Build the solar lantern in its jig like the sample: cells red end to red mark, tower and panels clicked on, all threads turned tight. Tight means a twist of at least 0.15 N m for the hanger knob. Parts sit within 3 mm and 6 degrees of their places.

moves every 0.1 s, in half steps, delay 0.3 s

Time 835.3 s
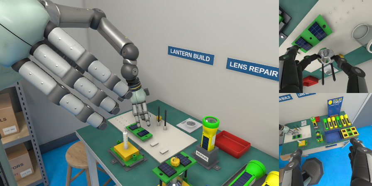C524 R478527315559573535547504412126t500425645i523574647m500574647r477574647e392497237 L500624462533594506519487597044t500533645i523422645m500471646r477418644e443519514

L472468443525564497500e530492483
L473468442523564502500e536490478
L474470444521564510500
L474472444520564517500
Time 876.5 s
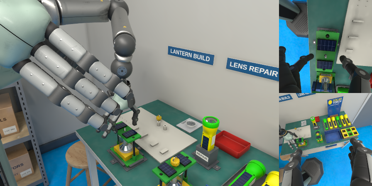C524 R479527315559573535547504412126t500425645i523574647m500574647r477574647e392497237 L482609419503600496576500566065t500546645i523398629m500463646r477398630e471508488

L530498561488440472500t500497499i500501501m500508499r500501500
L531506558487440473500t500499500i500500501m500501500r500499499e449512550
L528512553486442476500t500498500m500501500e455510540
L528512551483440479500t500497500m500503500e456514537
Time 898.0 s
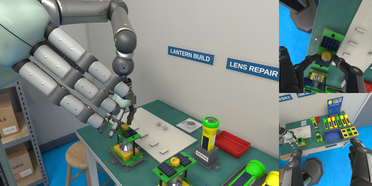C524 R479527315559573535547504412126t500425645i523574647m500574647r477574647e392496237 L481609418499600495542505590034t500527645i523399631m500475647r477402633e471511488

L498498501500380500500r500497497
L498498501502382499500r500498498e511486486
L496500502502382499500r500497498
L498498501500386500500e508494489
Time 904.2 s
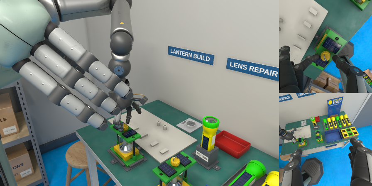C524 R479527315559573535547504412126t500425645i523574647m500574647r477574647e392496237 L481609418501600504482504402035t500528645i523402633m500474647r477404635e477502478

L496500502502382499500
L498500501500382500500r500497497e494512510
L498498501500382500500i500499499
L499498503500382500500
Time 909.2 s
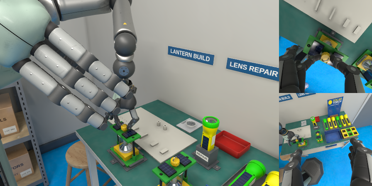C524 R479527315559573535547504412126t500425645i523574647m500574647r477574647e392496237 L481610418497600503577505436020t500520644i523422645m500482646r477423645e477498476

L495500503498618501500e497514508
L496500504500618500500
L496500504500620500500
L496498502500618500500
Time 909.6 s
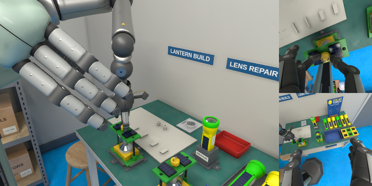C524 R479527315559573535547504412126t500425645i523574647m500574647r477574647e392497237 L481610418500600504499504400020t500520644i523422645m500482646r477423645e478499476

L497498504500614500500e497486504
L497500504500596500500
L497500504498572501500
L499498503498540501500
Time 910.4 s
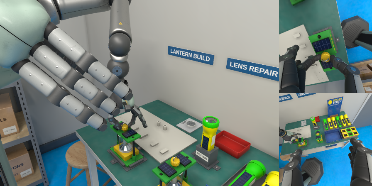C524 R479527315559573535547504412126t500425645i523574647m500574647r477574647e392496237 L481610418504600501403505477020t500520644i523422645m500482646r477423645e477496477

L499498503500496500500t500480492m500529486
L499498503500492500500t500493498m500511497
L496498502499490498500t500501500m500500501
L496496502500488500500m500499500
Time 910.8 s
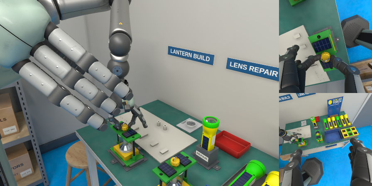C524 R479527315559573535547504412126t500425645i523574647m500574647r477574647e392496237 L481610418504600501403504476020t500520645i523422645m500482646r477423645e477496477

L497494504500482500500
L499494503500474500500t500501500m500500499
L498496501500452500500t500503499i500498499m500498499r500498499e504498489
L497496499500428500500t500506499i500491495m500495499r500491495
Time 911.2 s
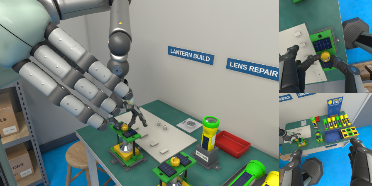C524 R479527315559573535547504412126t500425645i523574647m500574647r477574647e392496237 L481610418504600501406505467025t500522645i523422645m500479647r477423645e477496477

L497498499500406500500t500506500i500486492m500495500r500486493
L498500501500390500500t500504500i500484490m500497500r500482490
L498500501502384499500t500501500i500487491r500487492
L498498501502382499500i500490493r500489492e503512501
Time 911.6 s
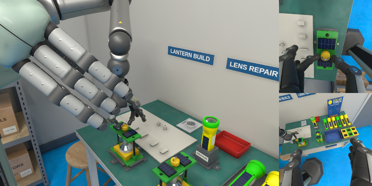C524 R479527315559573535547504412126t500425645i523574647m500574647r477574647e392496237 L481609418503600503434504425033t500526644i523416642m500475646r477415641e477497477

L498498501500380500500i500493495
L500498500500380500500i500495496r500496497
L498500501500380500500i500496497r500496496e496516506
L499500503500380500500
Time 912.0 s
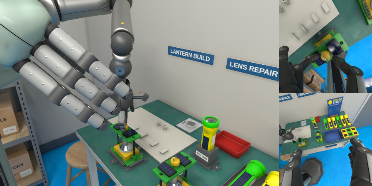C524 R479527315559573535547504412126t500425645i523574647m500574647r477574647e392496237 L481609418499600504515505401035t500527644i523401632m500474646r477401633e477500477

L499498503500382500500
L498498501502380499500e495514512
L498500501502382499500
L498500501500380500500
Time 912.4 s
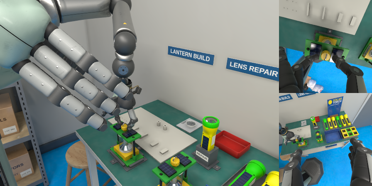C524 R479527315559573535547504412126t500425645i523574647m500574647r477574647e392497237 L481609418496600502587504450035t500527644i523397629m500474646r477398630e476504481

L498500501500382500500e490516521
L498498501500380500500
L499498503500382500500e492512515
L499498503500382500500
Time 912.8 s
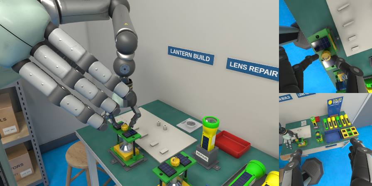C524 R479527315559573535547504412126t500425645i523574647m500574647r477574647e392497237 L481609418496600498593504536035t500527644i523397629m500474646r477397629e474507484

L498500501500382500500
L496500502500380500500e495512507
L496498502500384500500
L498498501500384500500
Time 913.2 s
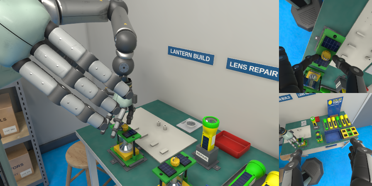C524 R479527315559573535547504412126t500425645i523574647m500574647r477574647e392496237 L482609418499600495530505595035t500527644i523397629m500474646r477397629e472511488

L498500501500380500500e503504496
L496500502500380500500e509484487
L496498500500384500500
L497496499500396500500e508498489
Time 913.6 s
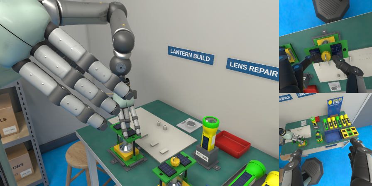C524 R479527315559573535547504412126t500425645i523574647m500574647r477574647e392496237 L481609418503600496446505584035t500527644i523397629m500474646r477397629e471512488

L498500501500436500500
L499498503500478500500
L498498501500496500500
hold
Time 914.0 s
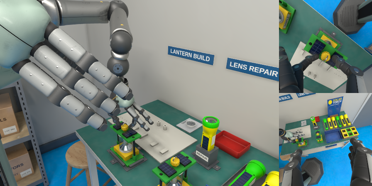C524 R479527315559573535547504412126t500425645i523574647m500574647r477574647e392497237 L481609418505600498404505529035t500527644i523397629m500474646r477397629e473511486

hold
L497502504500504500500m500501500
L497504504500510500500t500496500m500504500
L499504503500514500500
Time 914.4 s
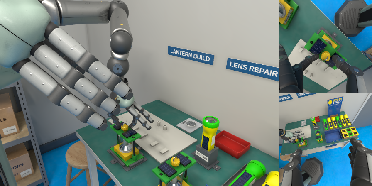C524 R479527315559573535547504412126t500425645i523574647m500574647r477574647e392497237 L481609418505600498404505527035t500527644i523397629m500474646r477397629e473511486

L499502503500518500500m500504500
L498500501500532500500t500496500m500504500
L498500501500552500500t500496500m500504500
L498498501500582500500m500504500e498490505
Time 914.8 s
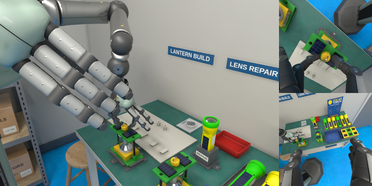C524 R479527315559573535547504412126t500425645i523574647m500574647r477574647e392497237 L481610418505600498407505537028t500524644i523397629m500478646r477397629e472511486

L498498501500606500500t500496499i500501501m500507498r500501501
L498498501500616500500t500487495i500503503m500522491r500504503
L498500501498620501500t500478490i500506505m500534482r500506505e501488502
L498500501498618501500t500476489i500508506m500535480r500506505
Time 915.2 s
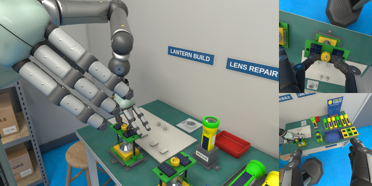C524 R479527315559573535547504412126t500425645i523574647m500574647r477574647e392496237 L481610418503600497441504581024t500522645i523397629m500480647r477398629e472510487

L498498501499620498500t500475489i500507505m500536480r500506505
L498498501499620498500i500506505r500506505e507486488
L498498501500618500500i500507504r500507505
L498498501500622500500i500507504r500507504e512482479
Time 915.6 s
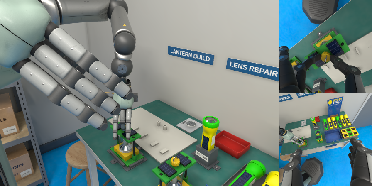C524 R479527315559573535547504412126t500425645i523574647m500574647r477574647e392496237 L481610418499600495527505596020t500521644i523405635m500482646r477404634e472508487

L498498501500618500500i500504503r500507504
L498498501498620501500r500507504
L498498501498616501500r500507504e511484477
L498498501500602500500r500507504
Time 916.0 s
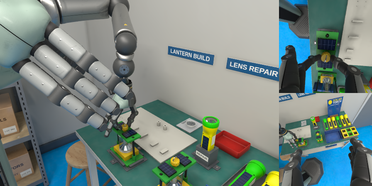C524 R479527315559573535547504412126t500425645i523574647m500574647r477574647e392496237 L481610418496600498591504540020t500520644i523415642m500482646r477412640e474504483

L496498502500584500500r500506503
L496498502500576500500
L496498502500576500500e507486483
L496498502500574500500
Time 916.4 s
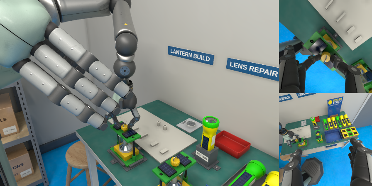C524 R479527315559573535547504412126t500425645i523574647m500574647r477574647e392496237 L481610418495600502594505466020t500520644i523411640m500482646r477420644e476501479

L496498502500574500500
L496498502498574501500
L498498501498574501500
L499498503499574498500e501508497
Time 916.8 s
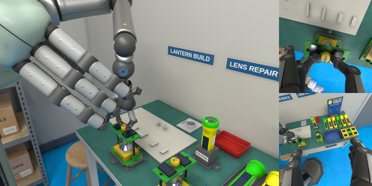C524 R479527315559573535547504412126t500425645i523574647m500574647r477574647e392496237 L481610418497600504562505421020t500520644i523411640m500482646r477421645e477499477

L497498504499574498500
L496498502500576500500
L496498502500576500500
L496498502500576500500
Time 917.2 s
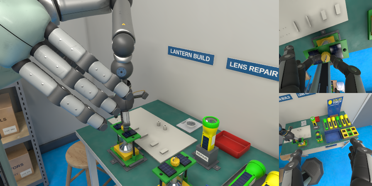C524 R479527315559573535547504412126t500425645i523574647m500574647r477574647e392496237 L481610418500600504511504401020t500520644i523411640m500482646r477421645e477499477

L496498502500572500500
L498498501500556500500e498512510
L498498501500474500500e501502502
hold
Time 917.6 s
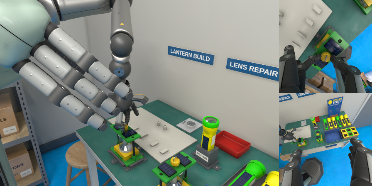C524 R479527315559573535547504412126t500425645i523574647m500574647r477574647e392496237 L481610418502600504458505409020t500520644i523411640m500482646r477421645e477498476

hold
hold
hold
hold
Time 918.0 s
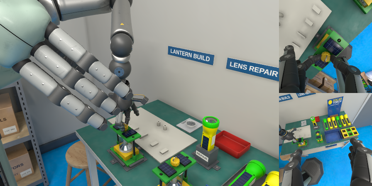C524 R479527315559573535547504412126t500425645i523574647m500574647r477574647e392496237 L481610418502600504469505405020t500520644i523411640m500482646r477421645e477498476

L499498503500508500500
L499498503500516500500
L496498502500512500500
hold
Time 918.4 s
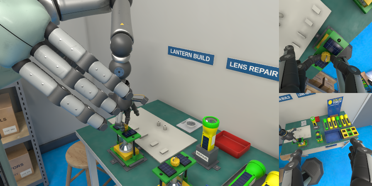C524 R479527315559573535547504412126t500425645i523574647m500574647r477574647e392496237 L481610418502600504466505406020t500520644i523411640m500482646r477421645e477498476

hold
L499498503500512500500
L499498503500522500500
L499498503499516498500
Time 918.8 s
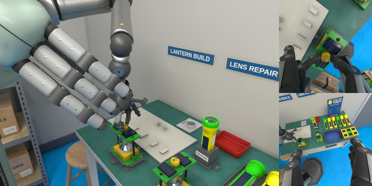C524 R479527315559573535547504412126t500425645i523574647m500574647r477574647e392496237 L481610418502600504461505408020t500520644i523411640m500482646r477421645e477498476

hold
hold
hold
hold
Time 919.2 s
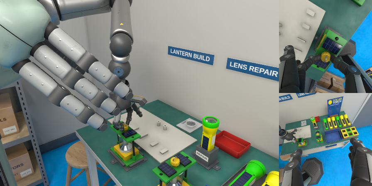C524 R479527315559573535547504412126t500425645i523574647m500574647r477574647e392496237 L481610418503600504452505413020t500520644i523411640m500482646r477421645e477498476

L496498502500506500500
L496498502500510500500e500508500
L496498502500508500500e500508500
Le499506503
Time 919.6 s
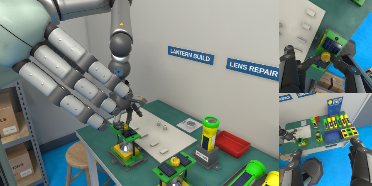C524 R479527315559573535547504412126t500425645i523574647m500574647r477574647e392496237 L481610418503600504451505413020t500520644i523411640m500482646r477421645e477498476

hold
hold
Lt500482493m500528487
Lt500494498m500510497
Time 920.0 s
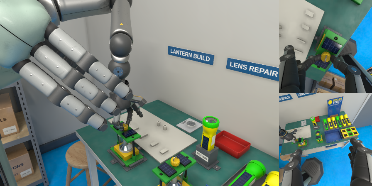C524 R479527315559573535547504412126t500425645i523574647m500574647r477574647e392497237 L481610418503600504449505414020t500520644i523411640m500482646r477421645e477499477

Lt500501500m500500501
Lm500499500
Lt500501500
L499500503500502500500m500500499
Lt500502499m500498499
Lt500507500i500496497m500492500r500492496
L498498501t500513500i500491493m500488500r500485491
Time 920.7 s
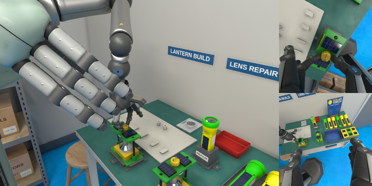C524 R479527315559573535547504412126t500425645i523574647m500574647r477574647e392497237 L481610418503600504448505415025t500523644i523411640m500480647r477421645e477499477

Lt500515501m500487501r500484490
Lt500510500i500493495m500491500r500485490
Lt500505500m500495500r500489492
Lt500501500i500491493
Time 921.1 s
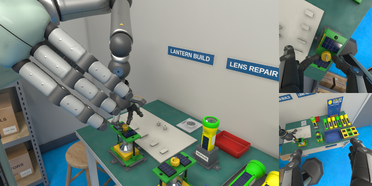C524 R479527315559573535547504412126t500425645i523574647m500574647r477574647e392497237 L481610418503600504448505415041t500530644i523408638m500472646r477412640e477499477

Lr500496497
Li500496496
Li500497497
Li500497497
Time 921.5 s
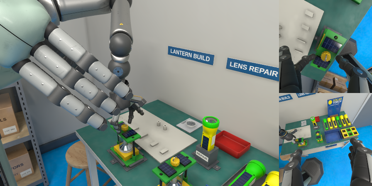C524 R479527315559573535547504412126t500425645i523574647m500574647r477574647e392497237 L481610418503600504448505415054t500537644i523401633m500465646r477400631e477499477

L498496501
L498494501
L498484501
L498470501
L496452497
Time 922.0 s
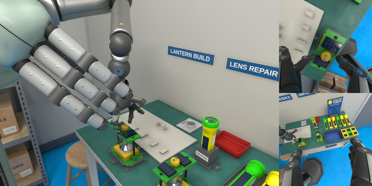C524 R479527315559573535547504412126t500425645i523574647m500574647r477574647e392497237 L481610418503600504448505415054t500537645i523401632m500465646r477398630e477499477

L496440491499504498500
L494442470499512494500
L489450452496518488500
L487466437496524487500e515470454
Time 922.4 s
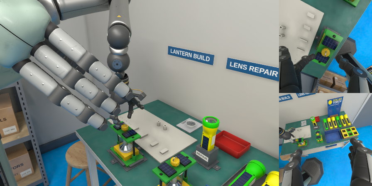C524 R479527315559573535547504412126t500425645i523574647m500574647r477574647e392497237 L481600417504600503447505416054t500537645i523400632m500465646r477398630e476493478

L485478434496526487500
L486486436494522487500
L488488444493518490500
L490490458495514494500
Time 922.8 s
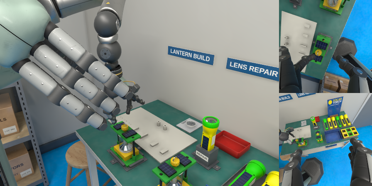C524 R479527315559573535547504412126t500425645i523574647m500574647r477574647e392496237 L479592404513599499434508425054t500537645i523400632m500465646r477398630e478487468

L491492473497508495500
L496496487
hold
hold
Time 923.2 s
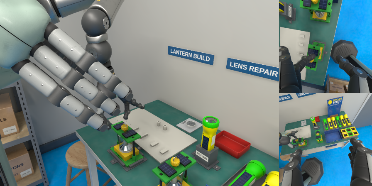C524 R479527315559573535547504412126t500425645i523574647m500574647r477574647e392497237 L477590394518598495427510432054t500537645i523400632m500465646r477398630e481486460

hold
hold
L497498504
L498498505
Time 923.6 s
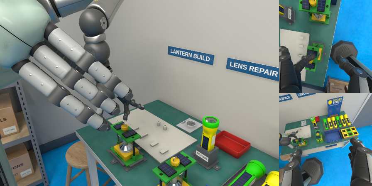C524 R479527315559573535547504412126t500425645i523574647m500574647r477574647e392497237 L477590393519598494427510432054t500537645i523400632m500465646r477398630e481486459

hold
hold
hold
hold
hold
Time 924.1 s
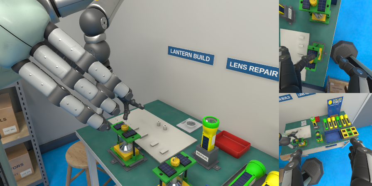C524 R479527315559573535547504412126t500425645i523574647m500574647r477574647e392497237 L477590394519598494427510432054t500537645i523400632m500465646r477398630e481486460

hold
hold
hold
hold
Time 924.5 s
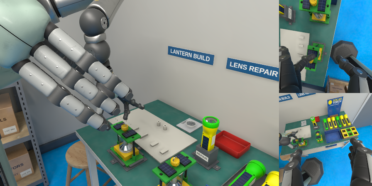C524 R479527315559573535547504412126t500425645i523574647m500574647r477574647e392497237 L477590394519598494427510432054t500537645i523400632m500465646r477398630e481486460

hold
hold
hold
hold
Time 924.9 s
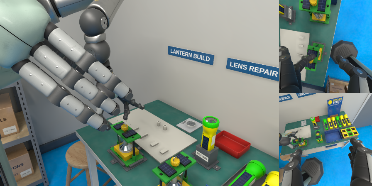C524 R479527315559573535547504412126t500425645i523574647m500574647r477574647e392497237 L477590394519598494427510432054t500537645i523400632m500465646r477398630e481486460

done
